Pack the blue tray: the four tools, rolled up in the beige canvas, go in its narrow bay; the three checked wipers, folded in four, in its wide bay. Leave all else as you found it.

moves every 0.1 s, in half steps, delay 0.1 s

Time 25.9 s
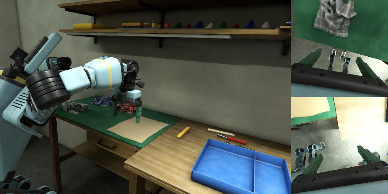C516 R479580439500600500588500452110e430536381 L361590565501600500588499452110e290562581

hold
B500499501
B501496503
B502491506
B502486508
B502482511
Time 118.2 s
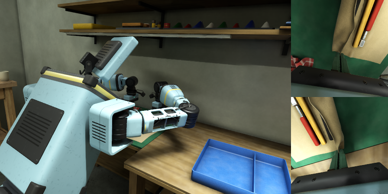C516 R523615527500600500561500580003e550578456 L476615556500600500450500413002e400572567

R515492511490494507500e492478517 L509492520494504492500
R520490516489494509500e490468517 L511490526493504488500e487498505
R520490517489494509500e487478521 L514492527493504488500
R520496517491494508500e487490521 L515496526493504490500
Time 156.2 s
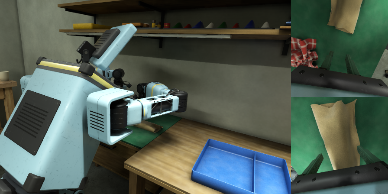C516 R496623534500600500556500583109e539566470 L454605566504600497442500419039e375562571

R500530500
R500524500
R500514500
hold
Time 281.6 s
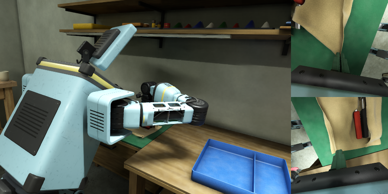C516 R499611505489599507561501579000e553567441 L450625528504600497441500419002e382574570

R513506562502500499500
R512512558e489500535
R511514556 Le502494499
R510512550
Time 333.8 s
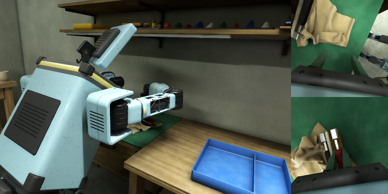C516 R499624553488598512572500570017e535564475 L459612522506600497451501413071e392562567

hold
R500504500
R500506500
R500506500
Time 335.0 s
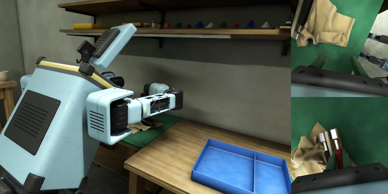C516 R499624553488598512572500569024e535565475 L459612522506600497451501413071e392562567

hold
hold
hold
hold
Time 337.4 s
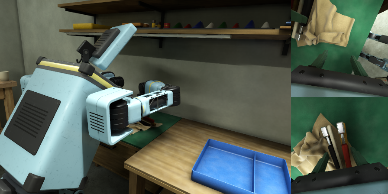C516 R498624548500600500572500570069e531562478 L459612522506600497451501413071e392562568

R500522500
R499512498
R500504500
hold
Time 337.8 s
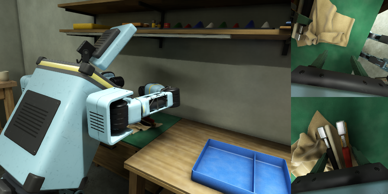C516 R498628548500600500572500570075e531563478 L459612522506600497451501413071e392562568

hold
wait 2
R499500498498500501489
R497500497498500501480
R496500495
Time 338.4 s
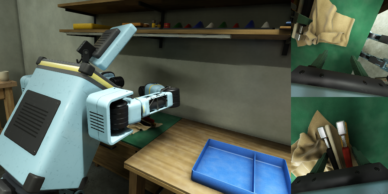C516 R498628547500600499572501570061e531563479 L459612522506600497451501413071e392562568

R496500495502500499485
R497500497
R497500497
R497500497
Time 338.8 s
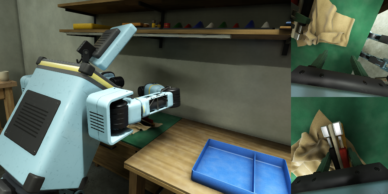C516 R497628547500600500572500570051e532563478 L459612522506600497451501413071e392562568

hold
R500500500501500502505
R500500500501500502490
hold
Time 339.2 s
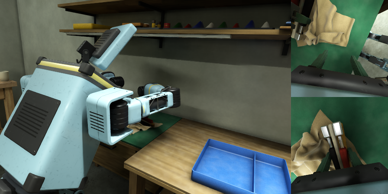C516 R497628546500600500572500570051e532563478 L459612522506600497451501413071e392562568

R500500500500500500500
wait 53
R500488500
R500474500
R500466500
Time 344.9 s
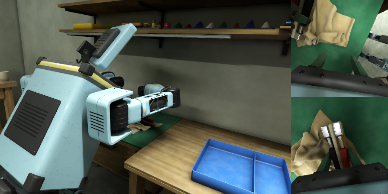C516 R497627546500600500572500570051e532562478 L459612522506600497451501413071e392562568

R498466501
R500472500
R500478500
hold
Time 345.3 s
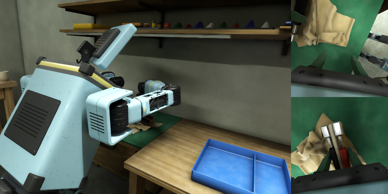C516 R497621546500600500572500570051e532560477 L459612522506600497451501413071e392562568

hold
hold
R500498500
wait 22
R515494489500498500500 L501498513501498502496
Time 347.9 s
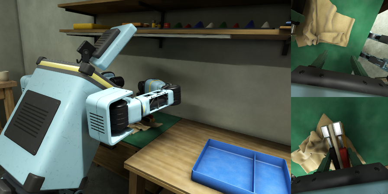C516 R497620546500600500572500570051e532560477 L459612522506600497451501413071e392562568

R533492480500496500500e522490475 L504494529499494503490
R550488468500494500500e532486463 L505492542498492505500
R562486461500492500500 L507490552499490507494
R566486457500490500500 L509490557499488507500
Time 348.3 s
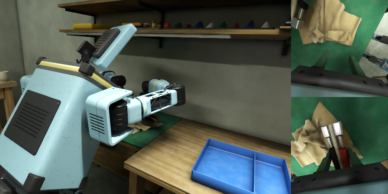C516 R507618540500600500568500573051e539558469 L460610531502600497456498410055e390561568

R569488453500490500500 L510490559499488507494
R569490453499490498500 L510494559499490507500
R568494456497490499500e531496444 L513498555500492504496
R568498456498490501500e527496445 L513502551
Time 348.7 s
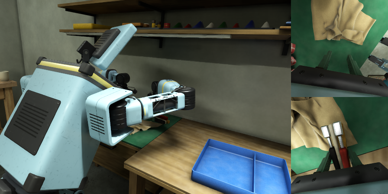C516 R522616530500600500562500578051e547558457 L462609544498600495463495407045e390561568

R569502453500490500500e527502441 L515504546500498500496
R569504453500490500500e523504442 L518506542
R567508452500490500500e519506448 L518510542501500502495
R566508455500490500500e517504447 L520510542
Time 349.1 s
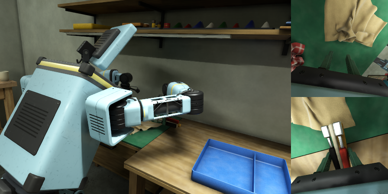C516 R538617520500600500556500583051e552559444 L466610554497600495464494407036e392562568

R566510455500490500500 L520512542502500499496
R561510459499492498500 L519510540
R552514463499492498500 L517508536
R535526474 L511512521
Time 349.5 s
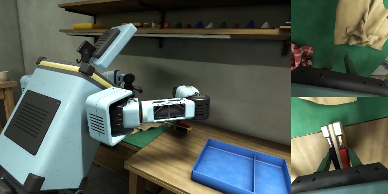C516 R551620511500600500550500587051e555561433 L470612563497600495464495407032e395563567

R519534488 L504514509
R507530497 L501512502
R502522499 L500508500
R499512498 L499504498
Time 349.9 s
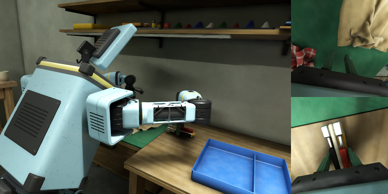C516 R554627509500600500549500587051e555564432 L471615564497600495464495407032e395565567

hold
L498500501
Le500492500
hold
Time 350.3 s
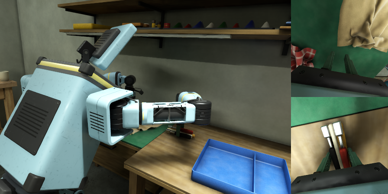C516 R553628509500600500549500587051e555564432 L471615564497600496464495407032e395564567

hold
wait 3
R500500500
R500502500
R500504500
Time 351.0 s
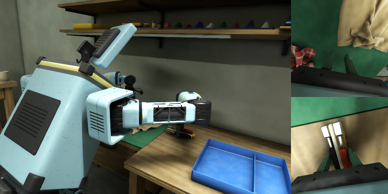C516 R553628509500600500549500587051e555564432 L471615564497600496464495407032e395564567

R498504501
R498504501
R500506500
R500500500
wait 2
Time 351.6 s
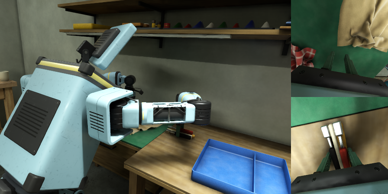C516 R553629509500600500549500587051e555565432 L471615564497600496464495407032e395564567

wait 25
R500500500500500500515
R500500500500498500510
hold
hold
hold
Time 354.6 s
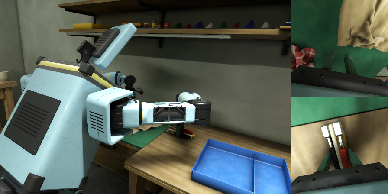C516 R553629509500600500549500587051e555565432 L471615564497600496464495407032e395564567

hold
hold
hold
R500484500
R500464500
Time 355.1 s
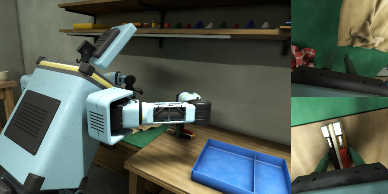C516 R553628509500600500549500587061e555564432 L471615564497600496464495407032e395564567

R497444503500500500503
R492438512498500501495
R477456533498498501500 L502502499500496500500
R460480554498494501492e487484556 L506506500500492500500
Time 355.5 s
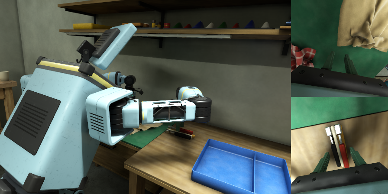C516 R552617511500600500549500587056e554560435 L471615564497600496465495407032e395564567

R451494564496490502500 L506508500500490500500
R452500566496490502493 L506508500499490498500
R452502566498492501500 L506508500499490498500
R452502566498492501494 L506506500500490500500
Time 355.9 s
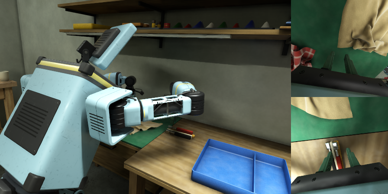C516 R542615525499600497542503590042e549559451 L472617563498600495472495404032e396565566

R454502565498492501500 L506506498500490500500
R457504562498492501496e463498566 L504508498500492500500
R461512551498494501500e465498556 L504512500500492500500
R468522542498494501500 L504518500500494500500
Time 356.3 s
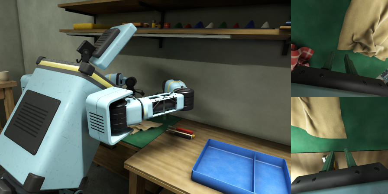C516 R531616539498600495537505593032e541559466 L473618563499600495479495402032e397566566

R480532526 L504524498
R489536511 L502526499
R494532502 L500524500
R498522501 L500518500
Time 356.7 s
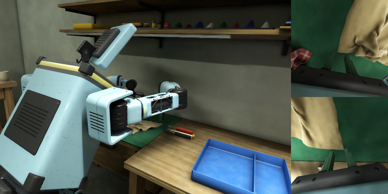C516 R527623544498600494535506593032e539563470 L474624563499600495480495402032e398569566

R498512501
R500504500 L500502500
hold
hold
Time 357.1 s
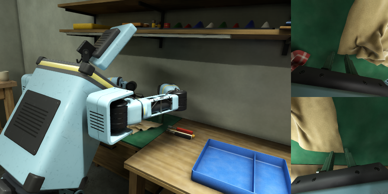C516 R527625544498600495535506593032e539564470 L474625563499600495480495402032e397570566

hold
R501506502 L506506498500498500500
R501512502502500499500 L508512494
R501514502 L510516493
R501512502 L508512494
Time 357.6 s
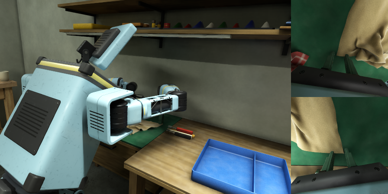C516 R527627544498600495535505593032e539565470 L475627562499600495481495402032e399571565

L505508496
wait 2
R500500500
hold
R500502500
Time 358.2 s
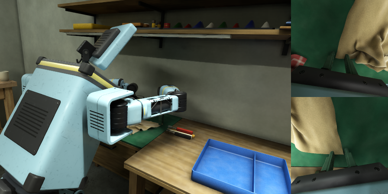C516 R527628544498600495535505593032e539566470 L476628562499600495481495402032e400571565

R500504500 L500504500
R500506500
R500506500 L500504500
R500504500 L500504500
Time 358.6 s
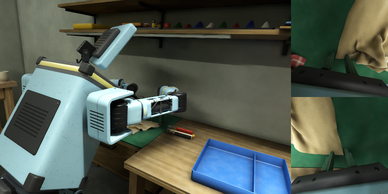C516 R527629544498600495535505593032e539566470 L476629562499600495481495402032e400572565

R499504498500500500492 L500506500500500500492
R498504496 L498506496
R497504493498500501487 L499506492500500500490
R496504491 L497504488
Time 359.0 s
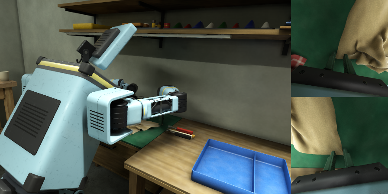C516 R527629543498600495535505593016e539566470 L476629561499600496481495402016e399572565

R497504493500500500494 L499504492498500501493
R497504493 L499504492
R497504493500500500495 L498506494500500500495
R496504491498500501495 L498504490
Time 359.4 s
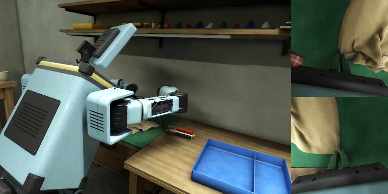C516 R526629542499600496535504593003e540566468 L475629560499600495481495402002e399572565

R498508490 L499504492
R500506496
R500504496
L498506496
hold
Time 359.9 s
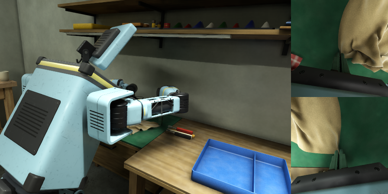C516 R526629541498600496535505593003e541566468 L475629559499600496481495402002e399572565

hold
R499490492502500504500 L498492494498506496500
R496474484505502507500 L496474491499514492500
R494452481511504511500 L494452492501520487500
R491440473513506514500 L491440489499522483500
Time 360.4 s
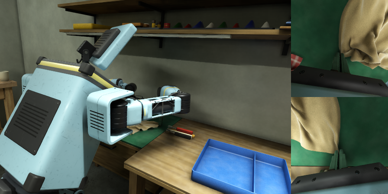C516 R525625539495600499536503593003e544565462 L475625558503600495474496403002e395570567

R487434464511506517500 L488434481496522480500
R482432458510506519500e530478437 L484432472495518478500e453478513
R475432452511506521500 L479434465493512477500e451480512
R472434449512506523500 L477434460489508479500
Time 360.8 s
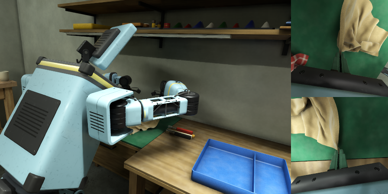C516 R522610531482598508540500591003e551560449 L472611553518598492460500408002e384566570

R472436449510506524500 L476436458487506479500
R473436446510506524500 L476438458489506479500
R473436446509504522500 L474438459489506479500
R471436447509504522500 L473436457489506479500
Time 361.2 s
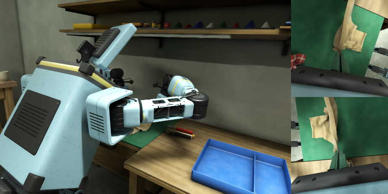C516 R516596519466592518545499589003e555560434 L466596544534592483456499410002e374565571

R472436449510506524500e510490435 L473436457489506479500
R474436448510506524500 L475438456489506479500e459488500
R473434446510504524500 L474436454487504479500
R473434446512502523500 L472434453487502479500
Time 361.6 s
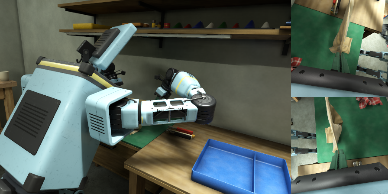C516 R510582507452584527548500588003e556558419 L460582534548584474452500412002e365563571

R474432448513500525500 L471432452486502478500
R474432448513500525500 L470434450485502476500
R474432448513500525500 L470436450485500476500
R476434449513500525500 L469436452486500478500
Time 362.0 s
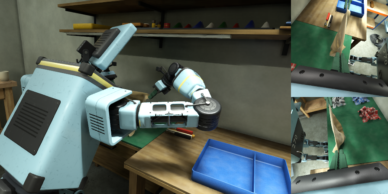C516 R503567495439571535549500587003e555559406 L454567522562571465451500413002e357562571

R481438456511500521500 L472438460487500479500e466486492
R486444462510498518500 L477444466490500482500e474486494
R490450472508498514500 L482452473492500486500e483490496
R493458479505500511500 L486460482494500492500
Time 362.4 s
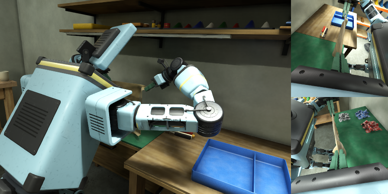C516 R498554486429558540548499588003e553559397 L449554513571558460451500413002e351560570

R497466484503500507500 L489466489495500493500
R500472489502500506500 L493474494496500495500
R502484495 L495486498
R506494498501500502500
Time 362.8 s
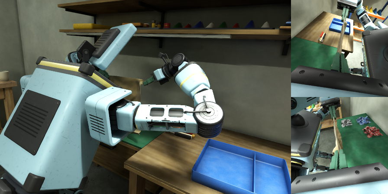C516 R496548483426554541548500588003e553559396 L447548510574553458451500413002e351558570

L498498505500500500500
hold
hold
hold
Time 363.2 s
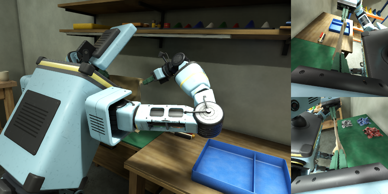C516 R496547483426553541548500588003e553559396 L447548510574553458451500413002e351558570

hold
hold
hold
hold
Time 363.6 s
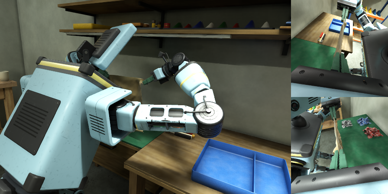C516 R496547483426553541548500588003e553559396 L447548510574553458451500413002e351558570

hold
hold
hold
hold
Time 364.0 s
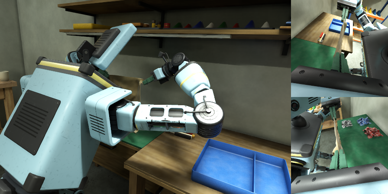C516 R496547483426553541548500588003e553559396 L447548510574553458451500413002e351558570

hold
hold
hold
hold
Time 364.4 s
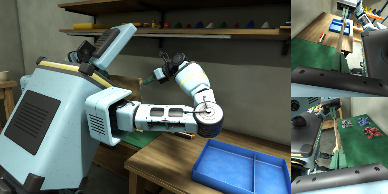C516 R496547483426553541548500588003e553559396 L447548510574553458451500413002e351558570

R510514513498502494500 L505514513504500505500
R514532527493502490500e504492520 L515530524507498510500
R523544538492502486500 L523542538509498516500
R528548547490500482500 L525550548510500518500
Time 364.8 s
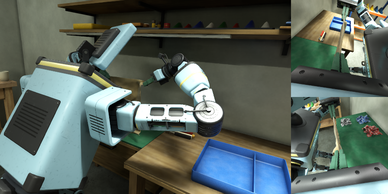C516 R498552486429558540549500587003e554558400 L449552513571558460451500413002e354559570

R531554552490500482500 L529554553510500518500
R530552550490500482500 L528554556510498518500
R530552550490500482500 L527554554510500518500
R529552548490502482500 L526552552511500517500
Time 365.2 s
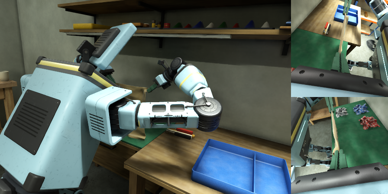C516 R504563497437569535548500588003e555558412 L455563524563569465451500413002e359562571

R529552548490502482500e502494545 L528552551511500517500e523502503
R529552548490500482500 L527550549510498518500
R529550548492500482500 L525550550510498518500
R529550548491500484500 L525552550509500516500
